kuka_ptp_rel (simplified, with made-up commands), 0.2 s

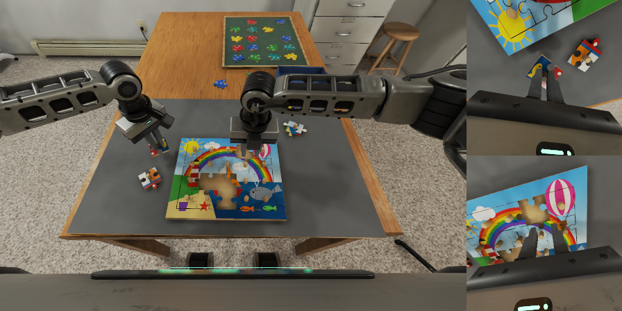R joints 73 23 -94 98 -109 82 -102, 409 -49 69, 3 0 -100, -3 -100 0, 26. L joints 66 48 -83 99 72 -82 -78, 439 222 69, 0 0 -100, -78 63 0, 10. Torso joints 375. Base. Head 0 57. Camera 110 0 514, 54 0 -84, 0 -100 0

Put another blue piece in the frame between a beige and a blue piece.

R: PTP_REL {A1 0.78, A2 1.90, A3 0.56, A4 -3.95, A5 -0.66, A6 -1.71, A7 -3.11}
L: PTP_REL {A1 1.79, A2 -1.64, A3 -2.50, A4 5.14, A5 0.14, A6 -0.95, A7 -8.86}
L: GRIP(0.3)
